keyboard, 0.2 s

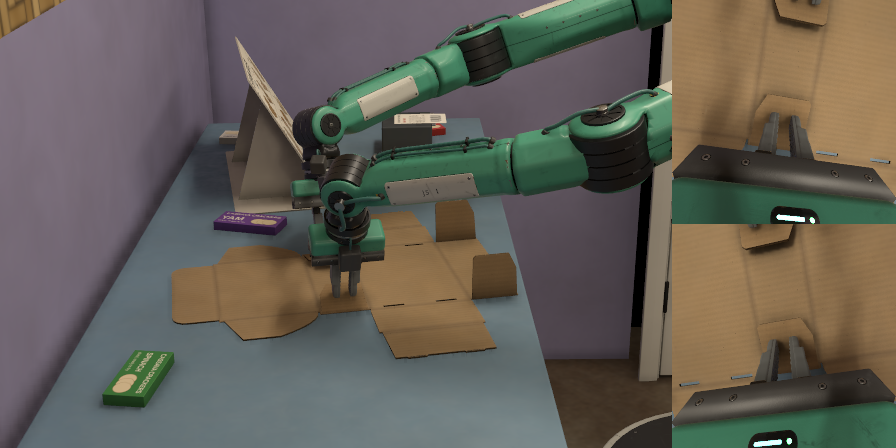R -36 702 1697, 6 94 -34, -99 1 -15, 15. L -13 702 1536, -6 94 35, 99 1 15, 15. Base. Camera 727, -1 36 93, 100 4 0

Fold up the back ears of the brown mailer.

R> f4 s2 x1 L> f4 w1
